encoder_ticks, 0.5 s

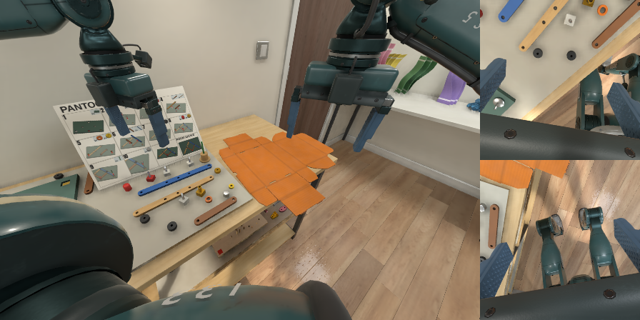R joints 104 10 -68 84 -77 115 -101, 416 -5 301, 0 0 -100, 0 -100 0, 110. L joints 9 118 16 119 126 -96 33, 306 355 282, 0 0 -100, 0 -100 0, 110. Torso joints 339. Base. Camera 108 34 459, 72 31 -63, 40 -92 0
3234,2165,1273,3003,1168,3358,902,110,2146,3387,2225,3397,3482,951,2418,110,339,0,0,2048

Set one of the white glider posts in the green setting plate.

3234,2262,1256,3100,1208,3245,946,110,2098,3427,2168,3374,3465,1040,2651,68,341,0,0,2048
